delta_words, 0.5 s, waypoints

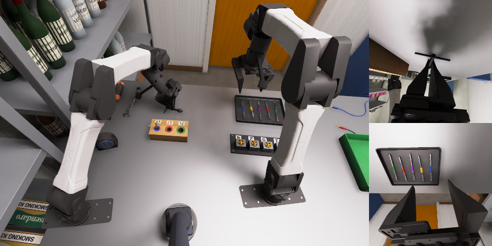R 243 508 512, 3 100 3, -100 3 -8, 75. L -54 621 522, 58 78 -23, 35 2 94, 7. Camera 635, 0 81 58, 100 0 0

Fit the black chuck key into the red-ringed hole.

R right 0 L left 1 up 30 near 3 tipaway 0 close 7
